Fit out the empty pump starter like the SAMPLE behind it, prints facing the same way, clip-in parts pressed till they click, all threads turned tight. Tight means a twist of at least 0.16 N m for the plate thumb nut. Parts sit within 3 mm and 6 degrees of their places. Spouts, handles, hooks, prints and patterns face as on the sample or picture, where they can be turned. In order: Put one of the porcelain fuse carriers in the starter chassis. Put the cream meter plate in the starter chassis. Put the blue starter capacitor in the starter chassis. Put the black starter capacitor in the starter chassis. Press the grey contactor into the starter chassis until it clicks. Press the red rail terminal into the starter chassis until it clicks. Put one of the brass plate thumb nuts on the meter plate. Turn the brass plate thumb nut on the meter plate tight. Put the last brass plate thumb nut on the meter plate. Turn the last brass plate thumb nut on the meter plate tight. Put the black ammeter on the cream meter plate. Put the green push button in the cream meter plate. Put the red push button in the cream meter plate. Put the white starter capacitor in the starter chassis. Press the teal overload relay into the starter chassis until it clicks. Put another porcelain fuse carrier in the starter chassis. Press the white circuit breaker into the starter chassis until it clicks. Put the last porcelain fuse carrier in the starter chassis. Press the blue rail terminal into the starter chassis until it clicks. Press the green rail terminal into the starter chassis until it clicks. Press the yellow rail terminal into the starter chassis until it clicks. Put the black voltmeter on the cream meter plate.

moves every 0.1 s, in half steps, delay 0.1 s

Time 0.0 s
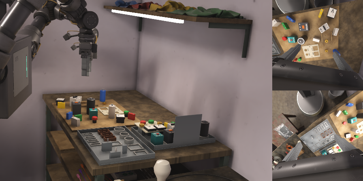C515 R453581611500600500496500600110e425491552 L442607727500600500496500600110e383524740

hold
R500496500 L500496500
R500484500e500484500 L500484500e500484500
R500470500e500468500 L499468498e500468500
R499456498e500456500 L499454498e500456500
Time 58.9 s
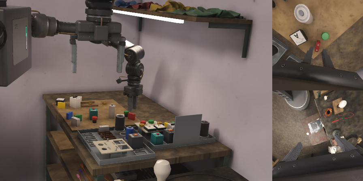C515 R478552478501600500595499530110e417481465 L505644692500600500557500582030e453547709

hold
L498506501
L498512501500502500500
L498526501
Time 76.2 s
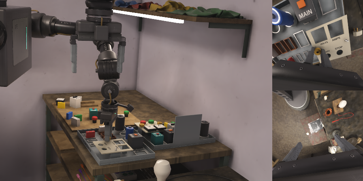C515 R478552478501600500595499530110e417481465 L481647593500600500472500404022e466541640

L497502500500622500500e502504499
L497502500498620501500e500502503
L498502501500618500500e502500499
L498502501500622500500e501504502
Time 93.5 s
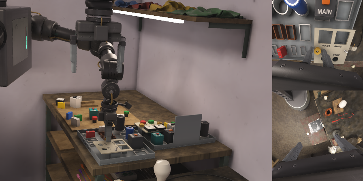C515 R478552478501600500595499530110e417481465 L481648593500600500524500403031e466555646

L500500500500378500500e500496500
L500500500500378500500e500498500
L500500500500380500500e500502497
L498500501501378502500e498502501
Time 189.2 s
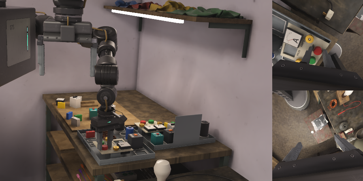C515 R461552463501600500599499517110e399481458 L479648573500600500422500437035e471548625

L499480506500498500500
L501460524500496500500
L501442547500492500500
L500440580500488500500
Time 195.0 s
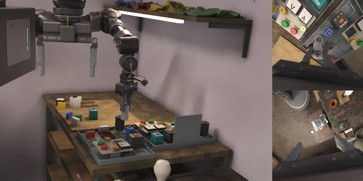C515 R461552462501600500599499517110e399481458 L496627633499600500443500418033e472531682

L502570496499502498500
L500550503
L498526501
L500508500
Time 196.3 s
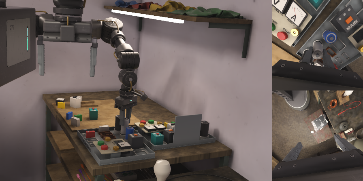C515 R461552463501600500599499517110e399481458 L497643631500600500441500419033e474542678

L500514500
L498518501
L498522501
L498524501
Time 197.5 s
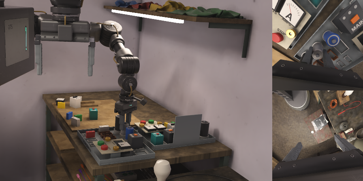C515 R460551462501600500599499517110e399481458 L497648631500600500441500419033e474546676

L500526503
L500510503
L498504501
L498500501500500503510
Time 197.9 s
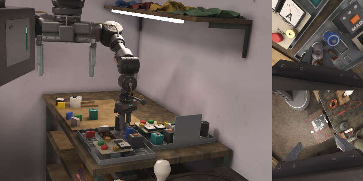C515 R461552463501600500599499517110e399482458 L497648631500600500441500419033e474546677

L498500501501500502509
hold
L498498501500500500500
hold
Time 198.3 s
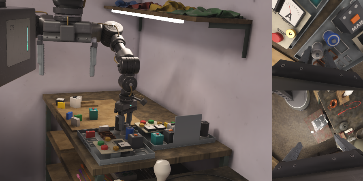C515 R461551463501600500599499516110e399481458 L497648631500600500441500419042e474546676

hold
L500496500
L500490500
L500480500
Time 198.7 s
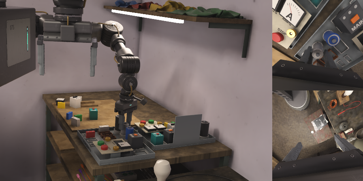C515 R461551463501600500599499517110e399481458 L497648631499600500441500419042e474546677

L497460502500498500500
L493442510500494500500
L477440530500486500500
L461450552500478500520e480460563
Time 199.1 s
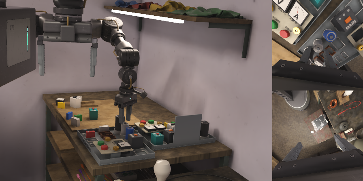C515 R461552462500600500599500517110e399481458 L496639632500600500443500418042e474541679

L444470575500468500500
L432492592500460500500
L423508601501456502500
L423510601501454502500
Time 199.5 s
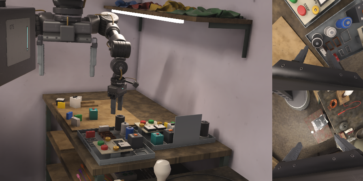C515 R461552463501600500599499517110e399481458 L484634648500600500465500406062e468536696

L423514601500454500500
L423516601500454500500
L422516602500454500500
L425516597501456502500e415508587
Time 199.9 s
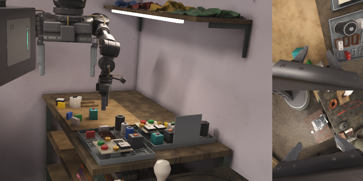C515 R461552463500600500599500516110e399481458 L469637669500600500497500400062e454539717

L436514584501462502500
L449510569500470500500
L467506543500482500500
L483502520500490500500
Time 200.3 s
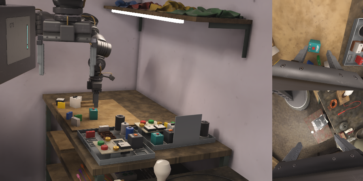C515 R461552463501600500599500516110e399481457 L456639685500600500522500402062e437541733

L495500506
hold
hold
hold
hold
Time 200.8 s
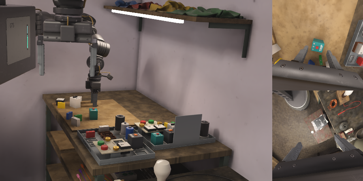C515 R461552463501600500599500516110e399481457 L455639686500600500524500403062e433541735

L500506500
L500516500
L498532501
L498546501
L500548500
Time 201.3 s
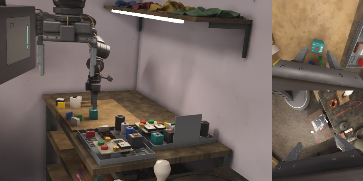C515 R461552463501600500599499517110e399481457 L455642686500600500524500403062e434543735

L500538500
L500524500
L500512500500500500471
hold
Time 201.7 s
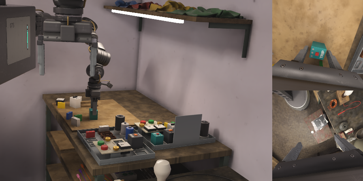C515 R461552463501600500599499517110e399481457 L455650686500600500524500403062e435547733

hold
hold
hold
L500492500
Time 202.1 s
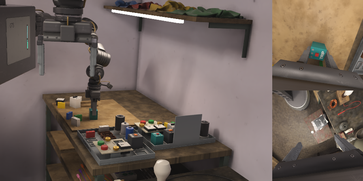C515 R461552463501600500599499517110e399481457 L455651686500600500524500403045e436547733

L499482498
L502458493500502500500
L509436486500506500500
L523414465500516500500e528452481
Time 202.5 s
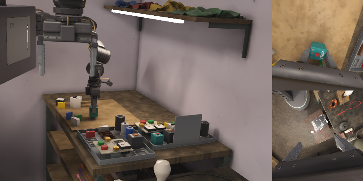C515 R461551463501600500599500517110e399481457 L455645686500600500523500403045e435545734

L535410441500524500500
L552422416500532500500
L561444401501538502500
L566470395501542502500
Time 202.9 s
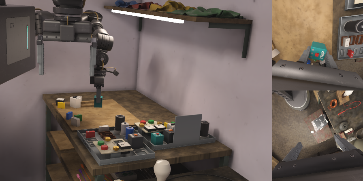C515 R461551463501600500599499516110e399481457 L463629673500600500505500400045e444536727

L566486392500544500500
L566498392499544498500e574490396
L566498392499544498500e566490392
L566498395499544498500e556490392
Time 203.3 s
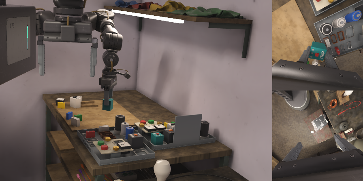C515 R461552463501600500599500517110e399481457 L477626651500600500475500403045e461533707

L566498392500544500500
L566500392500544500500
L566500392499542498500
L566498392499542498500
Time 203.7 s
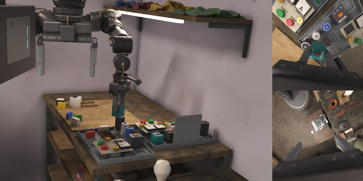C515 R461552463501600500599499517110e399480457 L491626629499600500446500416045e472531684

L566498395499542498500
L566500395499544498500
L566504395499544498500
L563518397499542498500
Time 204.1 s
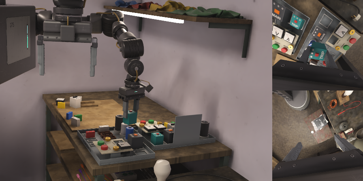C515 R461552463501600500599499517110e399480457 L504626607499600500423499436045e476532659

L557536407502538499500
L546560428500530497500
L533578450500520497500
L519582476499510498500
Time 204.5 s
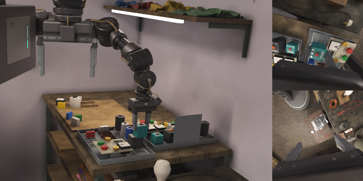C515 R461552462501600500599499517110e399480457 L514633591499600500411499455045e473539631

L510570493
L502548503
L500526503
hold
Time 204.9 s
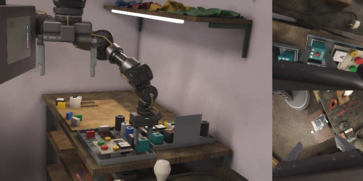C515 R461552463501600500599499517110e399480457 L516647587500600500409499459045e469552620

hold
hold
hold
hold
L501504502
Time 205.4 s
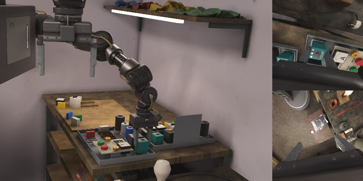C515 R461552463501600500599499517110e399480457 L516648587500600500409500459045e468553620

L501508502
L500508500
L500508500
L500508500
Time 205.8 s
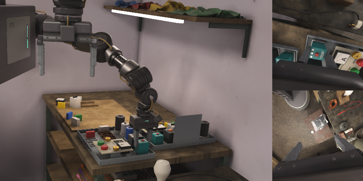C515 R461552463501600500599499516110e399480457 L517650588500600500409500459045e468555619

L498510501
L500514500
L500522500
L498532501
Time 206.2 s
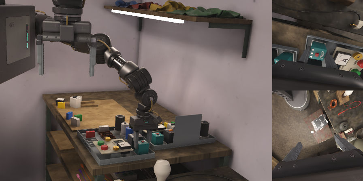C515 R461551463501600500599499517110e399480457 L517651588500600500409500459045e467556618

L500542503
L500546503
L500550503
L500546503
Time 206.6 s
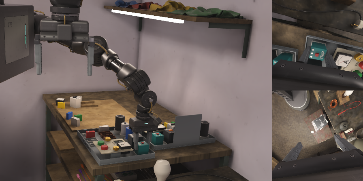C515 R460551463501600500599499517110e399480457 L517652588500600500409500459045e465559616

hold
hold
hold
L500528503
L498512501
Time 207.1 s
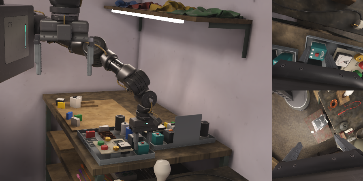C515 R459551463501600500599499517110e399481457 L517652588500600500409500459045e465560615

L498504501
L498502501500502503510
L498500501501500502508
hold
